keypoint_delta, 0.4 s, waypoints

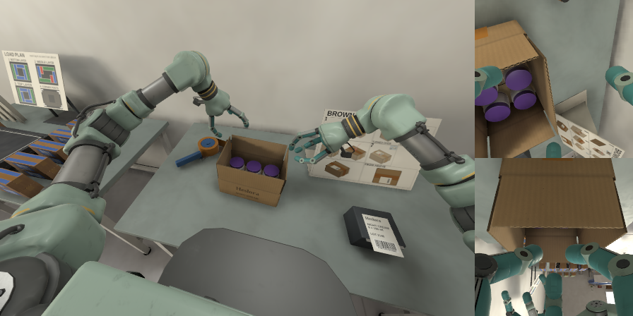R 198 365 388, -68 71 17, -56 -35 -75, 27, tips 0 -21 146, 19 11 146, -19 11 146. L -24 340 523, 41 88 25, -10 -23 97, 111, tips 0 64 147, 55 -31 147, -55 -32 147. Base. Head 14 45. Camera 592, 0 71 70, 100 0 0

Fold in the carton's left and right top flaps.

R493499500505502504499499498t500500500i500500500m499500500 L493501500501498505502500496t500499500i500500500m501500500 B496530468
